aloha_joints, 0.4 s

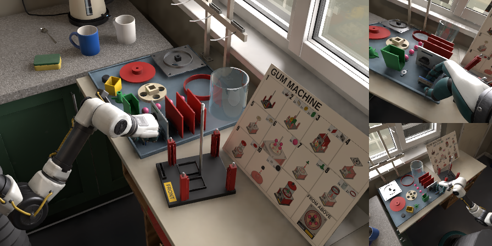R joints 19 10 112 17 -85 25, 534 -233 43, 12 32 -94, 98 -21 6, 20, tips 15 29 124, 24 64 125, 6 64 125, -10 40 66, -21 39 60. Torso joints 362. Base. Camera -43 -1049 969, 51 55 -66, 74 -68 0
[0.332, 0.178, 1.957, 0.292, -1.483, 0.428, 0.21, 0.015, 0.029, 0.124, 0.024, 0.064, 0.125, 0.006, 0.064, 0.125, -0.010, 0.040, 0.066, -0.021, 0.039, 0.060, 0.362, 0.000, 0.000, 0.000]

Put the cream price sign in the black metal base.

[0.328, 0.179, 1.955, 0.291, -1.476, 0.427, 0.14, 0.015, 0.037, 0.124, 0.022, 0.061, 0.125, 0.004, 0.058, 0.124, -0.010, 0.040, 0.066, -0.021, 0.039, 0.059, 0.362, 0.000, 0.000, 0.001]
